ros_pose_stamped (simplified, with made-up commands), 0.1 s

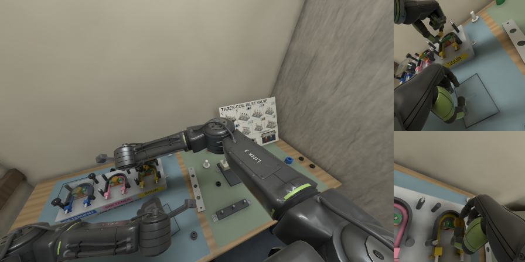R 540 44 945, 0 0 -100, 93 -37 0, 9, tips 18 29 107, 18 63 108, 7 44 65, -10 43 57, -22 41 52. L 330 23 905, 0 0 -100, -98 -20 0, 12, tips 17 -28 107, 17 -67 110, 6 -44 75, -10 -40 66, -21 -39 60. Base. Camera 104 -32 1455, 73 -30 -61, -37 -93 0
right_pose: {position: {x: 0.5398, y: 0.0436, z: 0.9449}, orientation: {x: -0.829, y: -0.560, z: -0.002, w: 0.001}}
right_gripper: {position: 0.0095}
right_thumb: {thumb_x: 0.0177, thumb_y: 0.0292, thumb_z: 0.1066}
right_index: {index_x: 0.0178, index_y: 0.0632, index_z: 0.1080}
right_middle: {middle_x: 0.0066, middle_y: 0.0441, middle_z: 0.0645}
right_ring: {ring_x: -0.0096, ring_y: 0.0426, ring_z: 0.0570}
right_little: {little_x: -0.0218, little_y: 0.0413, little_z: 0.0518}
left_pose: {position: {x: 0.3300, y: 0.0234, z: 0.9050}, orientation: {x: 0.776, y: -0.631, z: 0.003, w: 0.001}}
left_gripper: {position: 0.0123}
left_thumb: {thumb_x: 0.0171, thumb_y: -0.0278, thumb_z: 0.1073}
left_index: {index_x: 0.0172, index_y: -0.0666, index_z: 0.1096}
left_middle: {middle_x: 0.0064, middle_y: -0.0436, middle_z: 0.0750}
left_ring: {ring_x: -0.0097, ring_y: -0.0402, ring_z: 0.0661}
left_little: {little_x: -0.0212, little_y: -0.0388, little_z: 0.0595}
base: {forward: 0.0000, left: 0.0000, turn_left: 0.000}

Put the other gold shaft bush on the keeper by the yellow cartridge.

right_pose: {position: {x: 0.5397, y: 0.0437, z: 0.9449}, orientation: {x: -0.828, y: -0.560, z: -0.002, w: 0.000}}
right_gripper: {position: 0.0000}
right_thumb: {thumb_x: 0.0174, thumb_y: 0.0315, thumb_z: 0.1052}
right_index: {index_x: 0.0187, index_y: 0.0584, index_z: 0.1056}
right_middle: {middle_x: 0.0066, middle_y: 0.0442, middle_z: 0.0644}
right_ring: {ring_x: -0.0097, ring_y: 0.0427, ring_z: 0.0570}
right_little: {little_x: -0.0212, little_y: 0.0405, little_z: 0.0524}
left_gripper: {position: 0.0532}
left_thumb: {thumb_x: 0.0172, thumb_y: -0.0024, thumb_z: 0.1244}
left_index: {index_x: 0.0176, index_y: -0.0952, index_z: 0.1253}
left_middle: {middle_x: 0.0048, middle_y: -0.0695, middle_z: 0.1155}
left_ring: {ring_x: -0.0098, ring_y: -0.0402, ring_z: 0.0664}
left_little: {little_x: -0.0209, little_y: -0.0389, little_z: 0.0595}
base: {forward: 0.0001, left: 0.0000, turn_left: 0.000}
